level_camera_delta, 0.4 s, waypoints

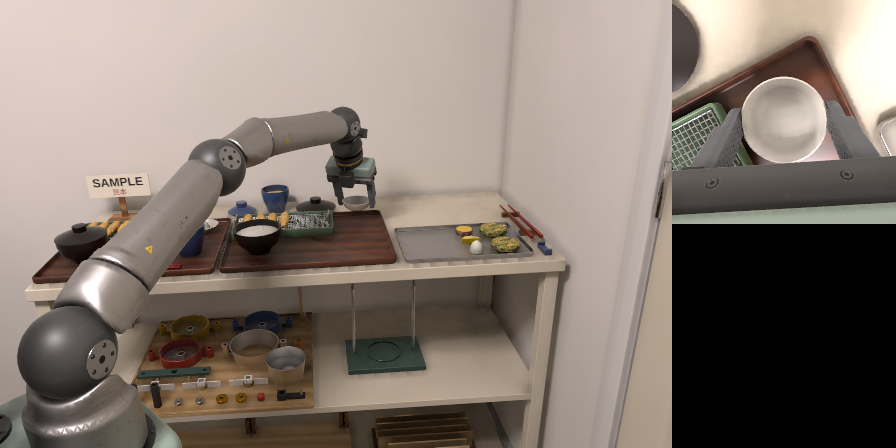R 33 447 1277, 12 93 35, 94 0 -34, 71. Base. Camera 1333, -1 37 93, 100 4 0

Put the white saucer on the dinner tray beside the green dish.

R507538499500500500498 B500500500
